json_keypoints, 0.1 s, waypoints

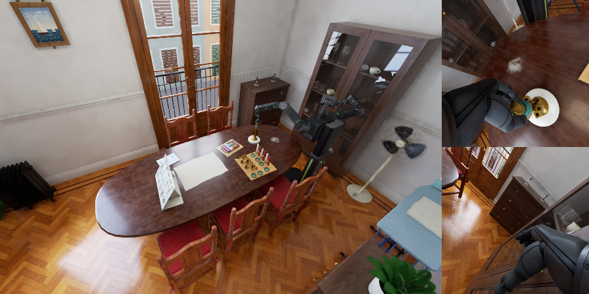R 215 -645 343, 0 0 -100, 100 0 0, 81, tips 13 -10 103, 18 89 104, 3 90 105, -11 90 102, -24 88 86. L 532 412 254, 12 35 -93, 30 88 37, 21, tips 14 -22 104, 20 -55 105, 5 -56 105, -8 -36 47, -18 -35 43. Base. Camera -796 1778 1497, 63 -41 -66, -52 -85 3
{"right": {"points": [215.5, -644.8, 462.7, 165.0, -644.6, 342.8, 265.6, -644.6, 342.6], "thumb": [12.5, -10.4, 103.3], "index": [17.7, 89.0, 104.3], "middle": [3.3, 89.6, 105.3], "ring": [-10.5, 89.9, 102.2], "little": [-23.6, 87.9, 85.7]}, "left": {"points": [517.9, 369.2, 365.2, 538.6, 429.7, 261.6, 526.4, 393.8, 246.3], "thumb": [14.2, -21.7, 104.3], "index": [19.7, -54.6, 104.9], "middle": [5.4, -55.8, 104.7], "ring": [-8.4, -35.6, 47.3], "little": [-18.4, -35.4, 42.8]}, "base": [0.0, 0.0, 0.000]}

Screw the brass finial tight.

{"right": {"points": [215.6, -645.2, 462.3, 165.3, -645.1, 342.3, 265.9, -645.1, 342.3]}, "left": {"points": [518.3, 367.9, 364.6, 536.1, 423.1, 258.8, 528.5, 400.0, 248.7], "thumb": [15.0, -21.7, 104.3], "index": [19.7, -54.5, 104.0], "middle": [5.4, -54.8, 104.7], "ring": [-8.5, -34.9, 48.0], "little": [-18.1, -35.5, 42.9]}, "base": [-0.2, 0.3, -0.001]}
